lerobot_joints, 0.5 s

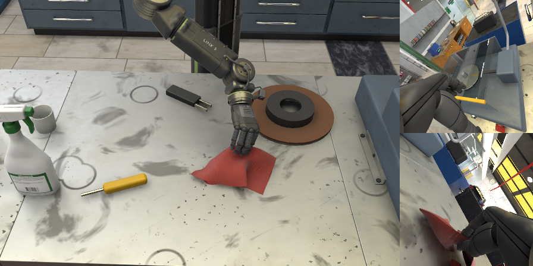R joints 31 72 -68 96 -7 -57 93, 498 -507 59, 21 -41 -89, 85 -38 38, 0, tips 12 30 105, 18 40 105, 3 41 105, -11 38 102, -23 40 92. L joints 123 11 -110 87 87 -69 77, 568 -29 399, 0 0 -100, -100 0 0, 81, tips 13 10 103, 18 -89 104, 3 -90 105, -11 -90 102, -24 -88 86. Torso joints 867. Camera 939 -1079 827, -52 49 -70, 68 73 0
{"right_j1.pos": 31.3, "right_j2.pos": 71.7, "right_j3.pos": -68.1, "right_j4.pos": 95.9, "right_j5.pos": -7.1, "right_j6.pos": -56.6, "right_j7.pos": 93.4, "right_grip.pos": 0, "right_thumb_x.pos": 11.7, "right_thumb_y.pos": 29.6, "right_thumb_z.pos": 105.2, "right_index_x.pos": 17.8, "right_index_y.pos": 40.3, "right_index_z.pos": 104.9, "right_middle_x.pos": 3.2, "right_middle_y.pos": 41.2, "right_middle_z.pos": 105.3, "right_ring_x.pos": -10.7, "right_ring_y.pos": 38.4, "right_ring_z.pos": 102.4, "right_little_x.pos": -23.2, "right_little_y.pos": 39.9, "right_little_z.pos": 91.9, "left_j1.pos": 123.3, "left_j2.pos": 11.0, "left_j3.pos": -110.2, "left_j4.pos": 86.5, "left_j5.pos": 87.4, "left_j6.pos": -68.9, "left_j7.pos": 76.6, "left_grip.pos": 100, "left_thumb_x.pos": 12.6, "left_thumb_y.pos": 10.3, "left_thumb_z.pos": 103.3, "left_index_x.pos": 17.7, "left_index_y.pos": -89.0, "left_index_z.pos": 104.3, "left_middle_x.pos": 3.3, "left_middle_y.pos": -89.5, "left_middle_z.pos": 105.2, "left_ring_x.pos": -10.5, "left_ring_y.pos": -90.1, "left_ring_z.pos": 102.1, "left_little_x.pos": -23.7, "left_little_y.pos": -87.9, "left_little_z.pos": 85.7, "t1.pos": 866.8}

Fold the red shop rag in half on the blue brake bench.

{"right_j1.pos": 31.0, "right_j2.pos": 71.1, "right_j3.pos": -70.1, "right_j4.pos": 99.1, "right_j5.pos": 2.7, "right_j6.pos": -64.7, "right_j7.pos": 95.3, "right_grip.pos": 0, "right_thumb_x.pos": 18.3, "right_thumb_y.pos": 69.7, "right_thumb_z.pos": 81.2, "right_index_x.pos": 14.8, "right_index_y.pos": 19.1, "right_index_z.pos": 93.2, "right_middle_x.pos": 4.5, "right_middle_y.pos": 29.4, "right_middle_z.pos": 98.6, "right_ring_x.pos": -10.4, "right_ring_y.pos": 38.4, "right_ring_z.pos": 102.1, "right_little_x.pos": -22.7, "right_little_y.pos": 40.6, "right_little_z.pos": 91.8, "left_j1.pos": 123.2, "left_j2.pos": 11.0, "left_j3.pos": -110.3, "left_j4.pos": 86.6, "left_j5.pos": 87.3, "left_j6.pos": -68.9, "left_j7.pos": 76.7, "left_grip.pos": 100, "left_thumb_x.pos": 12.6, "left_thumb_y.pos": 10.3, "left_thumb_z.pos": 103.3, "left_index_x.pos": 17.7, "left_index_y.pos": -89.0, "left_index_z.pos": 104.2, "left_middle_x.pos": 3.3, "left_middle_y.pos": -89.5, "left_middle_z.pos": 105.2, "left_ring_x.pos": -10.5, "left_ring_y.pos": -90.1, "left_ring_z.pos": 102.1, "left_little_x.pos": -23.7, "left_little_y.pos": -87.9, "left_little_z.pos": 85.7, "t1.pos": 867.7}
